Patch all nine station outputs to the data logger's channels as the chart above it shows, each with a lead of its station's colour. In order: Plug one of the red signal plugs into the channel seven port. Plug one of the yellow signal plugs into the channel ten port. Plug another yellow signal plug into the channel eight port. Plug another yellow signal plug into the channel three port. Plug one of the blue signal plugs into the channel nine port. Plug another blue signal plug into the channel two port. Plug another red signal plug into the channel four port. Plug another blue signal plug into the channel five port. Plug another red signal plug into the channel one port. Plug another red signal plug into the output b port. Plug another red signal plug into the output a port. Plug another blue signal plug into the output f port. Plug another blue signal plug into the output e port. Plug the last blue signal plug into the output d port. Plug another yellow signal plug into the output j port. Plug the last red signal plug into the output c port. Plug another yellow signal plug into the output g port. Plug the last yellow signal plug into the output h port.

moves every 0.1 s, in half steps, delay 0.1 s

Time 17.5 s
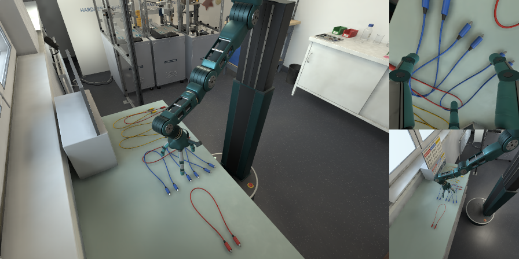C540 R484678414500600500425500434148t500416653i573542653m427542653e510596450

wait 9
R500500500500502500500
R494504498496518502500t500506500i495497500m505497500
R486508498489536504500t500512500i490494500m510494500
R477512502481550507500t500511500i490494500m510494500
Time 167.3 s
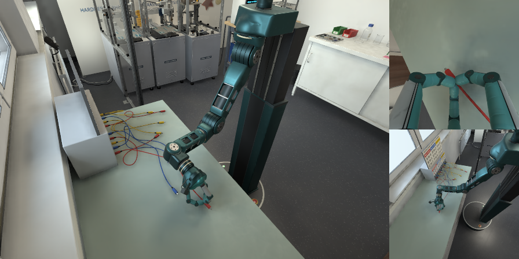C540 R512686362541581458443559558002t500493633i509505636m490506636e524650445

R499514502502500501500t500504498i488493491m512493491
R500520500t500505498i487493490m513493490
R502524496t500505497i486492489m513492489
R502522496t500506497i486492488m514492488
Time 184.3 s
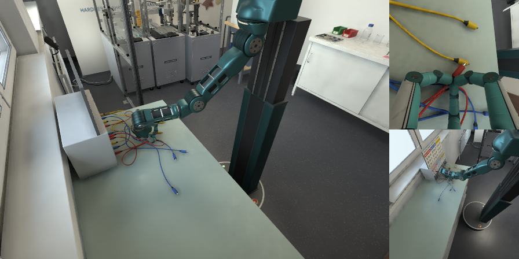C540 R447690464539581544592470475002t500487637i508505634m495503638e502628459

Rt500498499i504502501m495503497
Rt500495500i508505502m490506498
Rt500494501i508505503m489506500
hold
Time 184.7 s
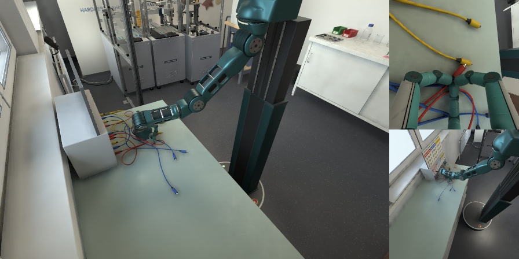C540 R447692464538581544592470475008t500486636i510506634m491505635e501628458

Rt500498500m496502501
Rm498501501
hold
Rm498501501
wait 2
R497496496502500501500t500496500i504502500m494504501
R495492493t500493500i506503500m491505501
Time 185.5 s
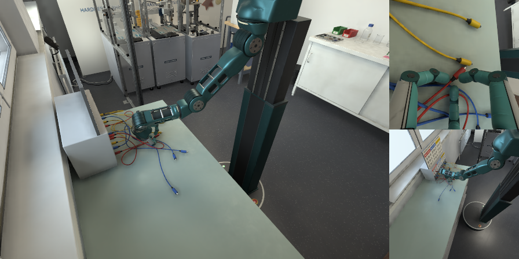C540 R447691464538581544592470475020t500481636i516509636m484509636e501628459

R492486489t500494500m491505500
R492480489m497502500
R495472493496508507500m501500500
R502468501491520516500
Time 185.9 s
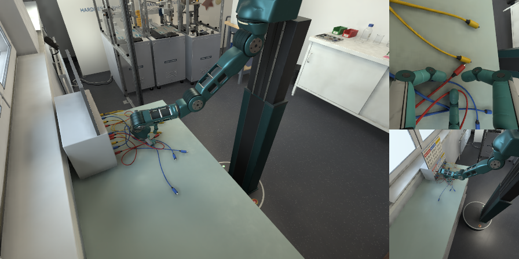C540 R446689462538581545592471474035t500475636i521512636m476514637e500626457

R515460515485532524500
R525454525480540528500
R527474526473542529500
R523500521468542530500
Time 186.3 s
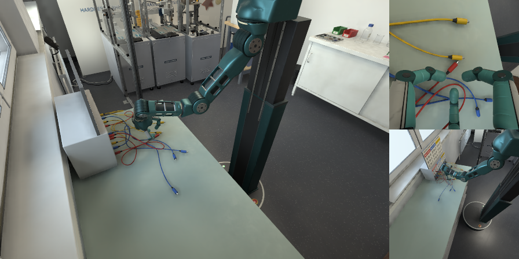C540 R448680464531591527589483457034t500474636i522512637m478513637e507634463

R516518517467536528500
R509526512472526523500
R504522505481518515500
R502514501488512509500
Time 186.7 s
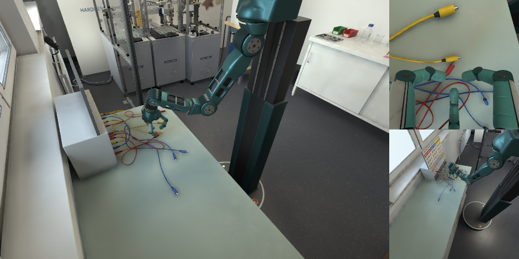C540 R451683467514599498578488438034t500474636i522512637m478513637e518643472

hold
hold
hold
hold
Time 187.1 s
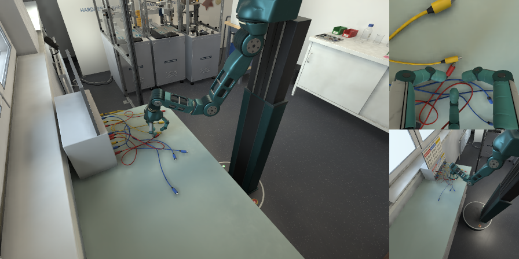C540 R451685467509599492575488435034t500474636i522512637m478513637e521645473

R501510503
R501522503
R502524501
R500524500
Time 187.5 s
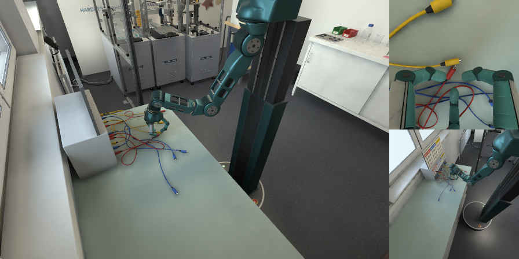C540 R451688467510599492575488435034t500474636i522512637m478513637e521645473

R500524500500502500500
R500524500
R502518501
R500514500t500503500i498499500m503498500
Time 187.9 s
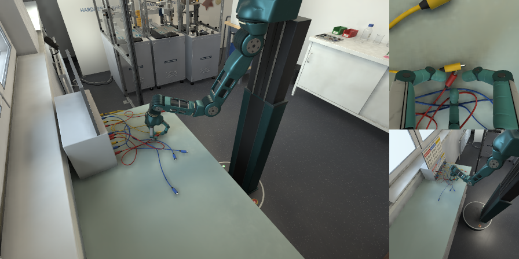C540 R451693467510599492574488434034t500474636i522512637m478513637e522645474

R500510500t500505500i496497500m505497500
R502510501
Rt500503501i496497500m505497500
Rt500503501i496497500m505497500
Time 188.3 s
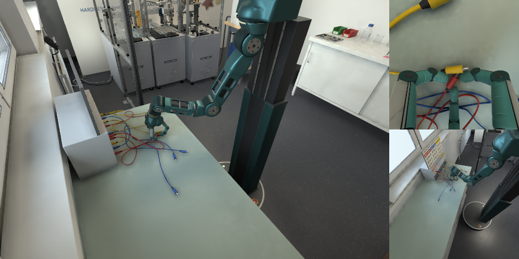C540 R451694467509599493574489434025t500479636i518510637m482510637e522645474

R504502497t500503501i496497500m505497500
R504498497t500503501i496497500m505497500
R503490499t500504501i495497500m505497500
R501484498t500499500m501500499
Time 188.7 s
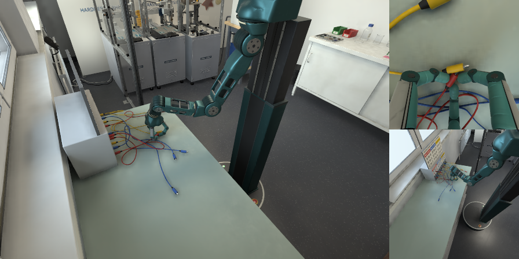C540 R451693467509599493574488434016t500481637i514508637m487508637e522646474

R500480500i495497499
R500480500i495497499
R500480500i495497500
R500480500i496498500
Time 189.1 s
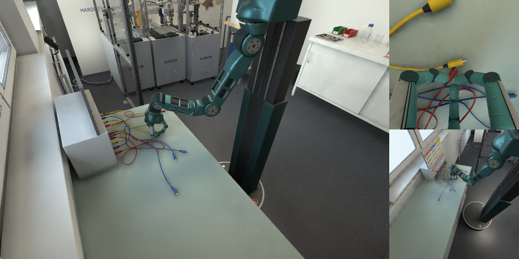C540 R451689467509599492574488434013t500480637i508505636m487507636e522645474

Rt500502500i500500499
Rt500504498i497499497m504498498
R500500500t500503500i498499500m502499500
Rt500506500m504498500
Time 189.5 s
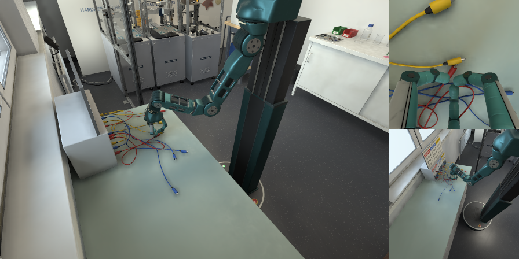C540 R451687467509599492574488434008t500483636i506503635m489507636e521645474

Rm503498501
Rt500505500m504498500
Rt500505500m504497500
R500498500t500499500i506504499m498501499
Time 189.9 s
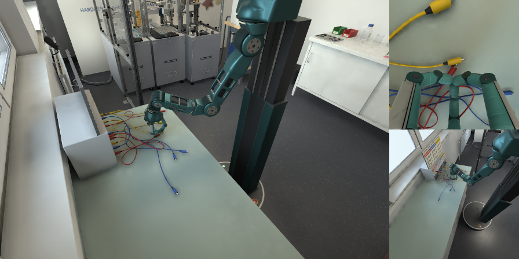C540 R451687467510599492574488434002t500488636i505503637m491505637e521645474

R500490500t500492500i511506499m492504499
R500484500t500486500i515509499m487507499
R500488500t500488500i513507500m488507500
Ri508505501
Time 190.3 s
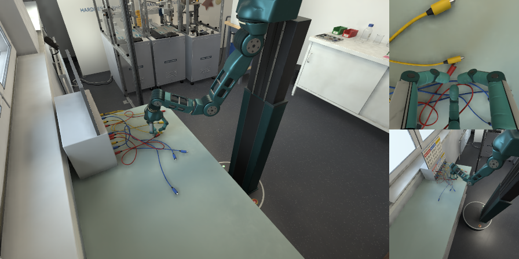C540 R451685467509599492574488434023t500479637i516509636m483510636e521645473

hold
hold
R500498500
R500488500e502490501
R500474500e502476501
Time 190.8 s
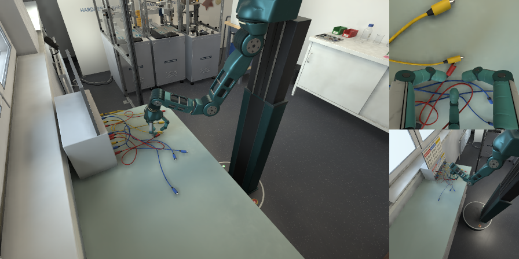C540 R451684467510599492574488434034t500475636i522513637m478513636e521645473

R500466500e502466501
R500468500e502466501
R500480500e502478501
hold
